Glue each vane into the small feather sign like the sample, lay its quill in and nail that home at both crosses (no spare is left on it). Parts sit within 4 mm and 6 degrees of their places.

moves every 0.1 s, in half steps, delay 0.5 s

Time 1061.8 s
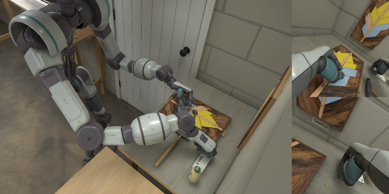C547 R587758388514599499576489436000t525549633i528564635m509555581e444714386 L569750462506556417401490486000t522456653i524428655m508446593e455749575

Rt500499500i500501500
R500496500
R500490500t500496500i499506500m500499504
R500482500t500493500i499509500m500500507
R500482500495500506500m500499509
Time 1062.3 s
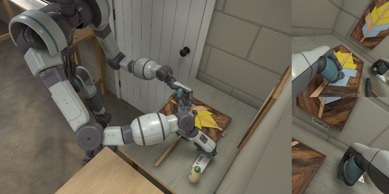C547 R587758388514599499576489436000t525549633i528565635m509555581e444714386 L569750462506556417401490486000t522456653i524428655m508446593e455749575

R500490500490502509500t500497500m499500507
R503496503484502515500
R504500505478502519500m500500502
R506496507475504522500
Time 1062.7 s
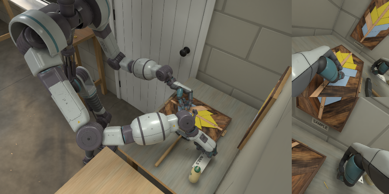C547 R587756388514599499576488436000t524545633i527570635m509555585e444714385 L569750462506556417401490486000t522456653i524428655m508446593e455749575

R504498505473504523500m500500501
R506498507473504523500
R504500505474504524500
R504498505474504524500e552470528
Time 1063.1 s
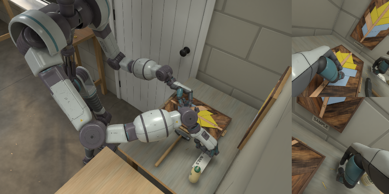C547 R587754388504599488576489436002t524542633i527574635m508554592e450711387 L569750462506556417401490486000t522456653i524428655m508446593e455749575

R504500505473504523500
R505500503473504523500
R504500505473504523500
R504500505475504522500
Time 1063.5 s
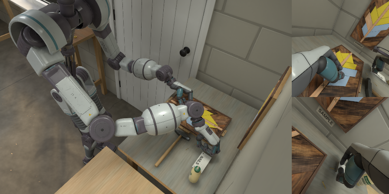C547 R587754388488594469576489435002t524542633i527574635m508554593e461706394 L569750462506556417401490486000t522456653i524428655m508446593e455749575

R503500503477504521500
R503500503480502518500
R502500501485502513500
hold
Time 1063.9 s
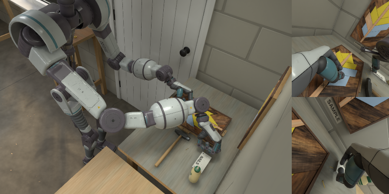C547 R587753388472583452575489435002t524542633i527574635m508554593e470700401 L569750462506556417401490486000t522456653i524428655m508446593e455750575

hold
hold
hold
R499486502500488500500
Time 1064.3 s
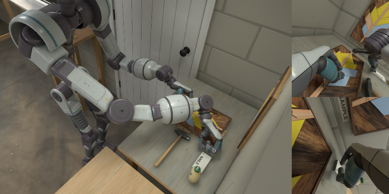C547 R587753389460571442575489435002t524542633i527574635m508554593e478697410 L569750462506556417401490486000t522456653i524428655m508446593e455750575

R497474503502478501500
R489468505505470503500
R483470511505466503500e452504429
R473478521505464503500e445506427
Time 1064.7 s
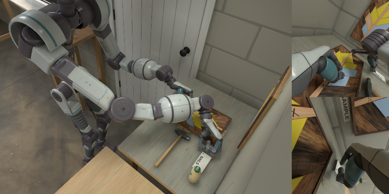C547 R587753389460570442575489435002t524542633i527574635m508554593e478697410 L569750462506556417401490486000t522456653i524428655m508446593e455749575

R469484528505462503500e442508432
R464490532507462502500
R462490532507464502500
R462492532507464502500
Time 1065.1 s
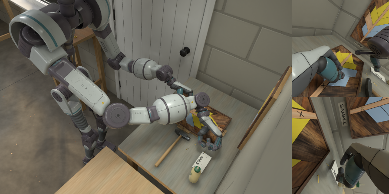C547 R585747390471571436587491452002t524542633i527574635m508554593e470698398 L569750462505555417401490486000t522456653i524428655m508446593e455749575

R462494534507464502500
R462494534507464502500
R462496532506462505500e448490451
R462496532505462503500e450486452
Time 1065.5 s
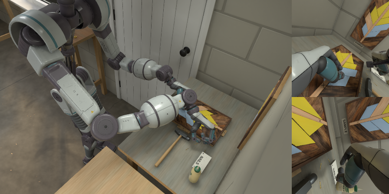C547 R579744396489573433597494477002t524542633i527574635m508554593e457700384 L569750462505555417401490487000t522456653i524428655m508446593e455749575

R462496532507462502500
R462502532507464504500
R463502530507464504500
R464504532507462502500
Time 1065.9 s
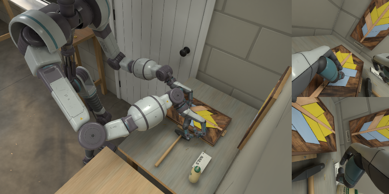C547 R571743403506575435600496505002t524542633i527574635m508554593e446700374 L569750462505555417401489486000t522456653i524428655m508446593e455749575

R465504529507462502500
R465506529507462502500
R465508529507462502500e463470465
R465512529507462504500
